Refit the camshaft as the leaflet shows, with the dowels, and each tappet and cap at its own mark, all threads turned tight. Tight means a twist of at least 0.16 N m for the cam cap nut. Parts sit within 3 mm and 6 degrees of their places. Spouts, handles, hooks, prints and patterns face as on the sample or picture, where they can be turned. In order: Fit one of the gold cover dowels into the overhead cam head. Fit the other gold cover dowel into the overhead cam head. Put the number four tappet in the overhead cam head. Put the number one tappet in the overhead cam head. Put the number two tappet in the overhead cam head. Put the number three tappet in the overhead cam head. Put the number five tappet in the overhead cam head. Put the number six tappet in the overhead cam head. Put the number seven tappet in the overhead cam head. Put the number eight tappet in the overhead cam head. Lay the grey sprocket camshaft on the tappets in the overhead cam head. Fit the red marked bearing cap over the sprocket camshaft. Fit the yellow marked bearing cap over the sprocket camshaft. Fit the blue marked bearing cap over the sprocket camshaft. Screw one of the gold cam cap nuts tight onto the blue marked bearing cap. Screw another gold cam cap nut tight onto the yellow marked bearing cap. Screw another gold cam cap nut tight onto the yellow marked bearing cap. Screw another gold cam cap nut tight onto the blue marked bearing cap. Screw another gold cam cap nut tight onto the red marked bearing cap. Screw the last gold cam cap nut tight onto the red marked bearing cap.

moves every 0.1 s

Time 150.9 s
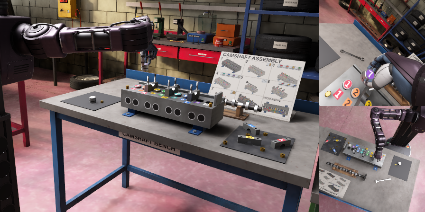C518 R489557580495600502537500593024t513519604i521556605m506557605r492535547l482535543e479521491

R556490460499508499500
R555489460499508500500
R556490460500508500500
R555490461500508499500
R555490461500509499500
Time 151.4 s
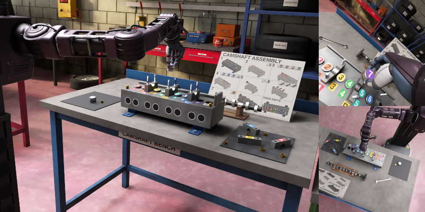C518 R517552560495600503549500587024t513519604i521556605m506557605r492535547l482535543e477526482

R556492461499509499500
R556498460499508499500
R549514466499506499500
R538535474500505499500
R523547484
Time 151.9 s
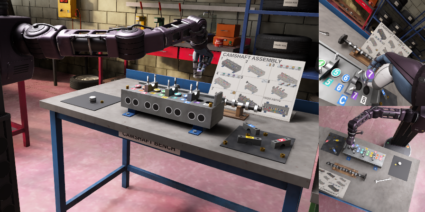C518 R542557542495600504559500581024t513519604i521556605m506557605r492535547l482535543e478525484

R510549492499502499500
R502540498
R499530501
R498518501
R498508501
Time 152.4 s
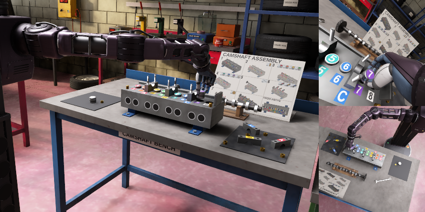C518 R545575540496600503560500580024t513519604i521556605m506557605r492535547l482535543e478528484

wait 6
R498498501
hold
hold
hold
R498501500500501500500
R498503500500502499500
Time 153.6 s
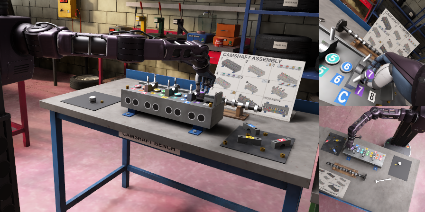C518 R545576540496600503561500579024t513519604i521556605m506557605r492535547l482535543e478528484

R498504499500503499500
R498504499
R498504500
R499505501
R499505501
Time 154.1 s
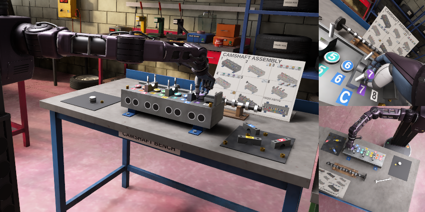C518 R545578540497600503563500578024t512519604i521556605m506557605r492535547l482535543e478529483

R498506500
R498507500
R498508501
R498498502
hold
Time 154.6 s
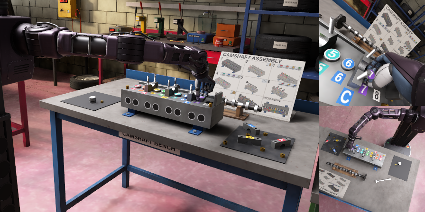C518 R545580540496600503563500578024t512519604i521555605m505557605r492535547l482535543e478529484

hold
hold
hold
hold
R497498500
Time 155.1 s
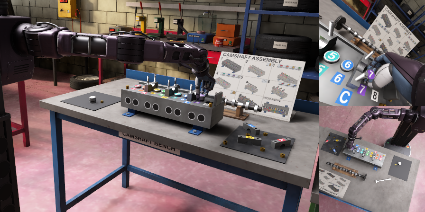C518 R545579540496600503563500578024t512519604i521555605m505557605r492535547l482535543e478529484

hold
R497499499
R498500500t504525492i497487496m500485495r499501500
R498501500
hold
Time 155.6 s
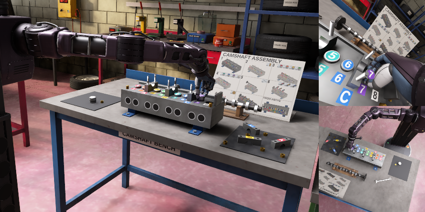C518 R545579540497600503563500578024t512519604i521555605m506557606r491536547l482535543e478529483

R497501500
R497503500
R498505500
hold
hold
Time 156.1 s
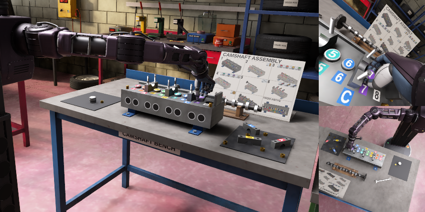C518 R545581540497600503563500578024t512519604i520555605m506557606r491536547l482535543e478529483

hold
Rt503519495i498490497m499489496
Rt501507499i499497499m500496499
Rt500499500i500501500m500501500
Rt500497500i500503500m500503500
R498497499t500496500i500505500m500505500
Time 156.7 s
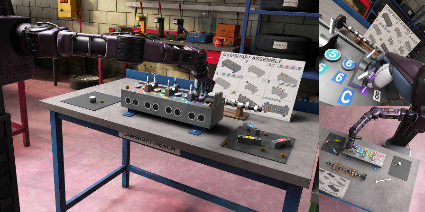C518 R545581540496600503563500578028t512517604i520557605m506559606r491536547l482535543e478529483

R498495499t500487500i500515500m500514499r500500501l500500502
R498490500t500490500i500512500m500512499r500498505l500499503
R498486500t500494500m499507499r500499504l501498505
R499478501r501497504
R499470501r500498503l500500502
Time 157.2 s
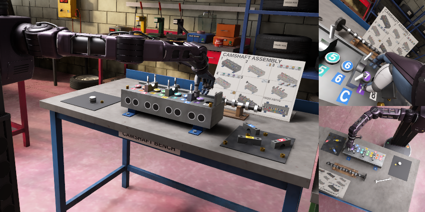C518 R545575540496600503563500578051t512507604i520571605m505571605r491534552l482533547e478529483

R497458501500498500500t501501500r500499503l500500501
R494450502500496499500l500500502
R482447508499487498500
R468454514498479497500r500501501
R455473520498471497500
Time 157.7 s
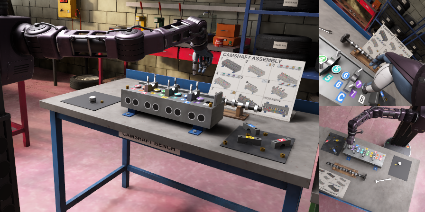C518 R541555542498600502553499585050t513508604i520571605m505571605r491533555l482533550e478525483

R448492523498468496500
R445506524498465496500
R445511524499465496500
R445513524500465496500
R445513524500465496500
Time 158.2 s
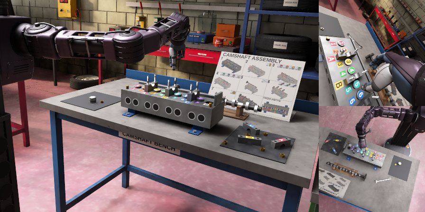C518 R514554554506600500496500600050t513508604i520571605m505571605r492534555l482533550e477527480

R444513524501465496500
R444513524502465497500
R444514524502465497500
R445514523502466497500
R445514523503466497500e504495519
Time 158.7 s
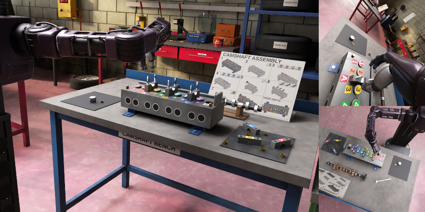C518 R488560566512599508441501580050t513508604i520571605m505571605r492534555l482533550e478527484

R446513523504466498500
R446513523504465498500
R447513523504466498500
R447512523504465498500
R447512523504466499500e500492540
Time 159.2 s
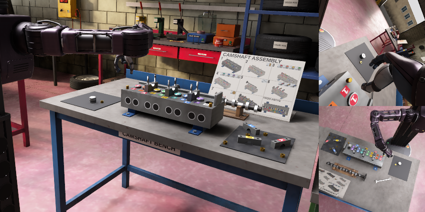C518 R462566578508598520406500533050t513508604i520571605m505571605r492534555l482533550e480525498

R448514522504466500500e498490545
R449516522505466500500
R451520522505467501500
R452524521505467501500
R456531520505467502500
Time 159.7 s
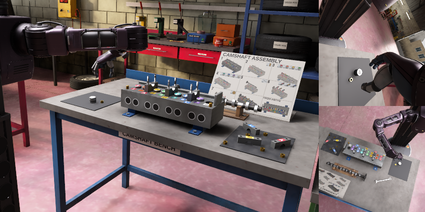C518 R437575589493596528403500476050t513508604i520571605m505571605r492534555l482533550e478525522

R461537517505469502500e483519548
R472541512503477501500e484518538
R483540506502485501500
R492533502501492500500
R497524500501497500500
